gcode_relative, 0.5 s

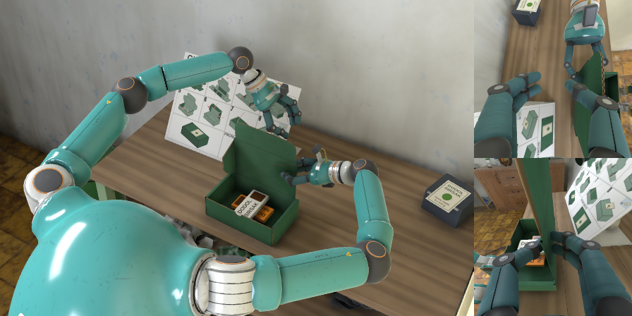R 606 -98 919, 1 91 -41, 100 -1 -1, 2, tips 0 -17 143, 12 2 143, -12 3 144. L 665 -66 1024, 15 -58 -80, -98 2 -20, 37, tips 0 27 145, 12 -26 147, -12 -26 147. Base. Camera -531 -625 2032, 65 39 -65, 52 -86 0

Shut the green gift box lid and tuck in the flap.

T1 G91 G1 X0.0 Y0.0 Z0.0 A0.0 B0.0 C0.0 S0.0
T1 M100 (thumb) 0.0 1.6 -1.5
T1 M100 (index) 0.0 -1.0 0.3
T1 M100 (middle) 0.0 -1.1 -0.4
T2 G91 G1 X-16.2 Y-3.3 Z-0.2 A0.0 B3.9 C-0.1 S37.0
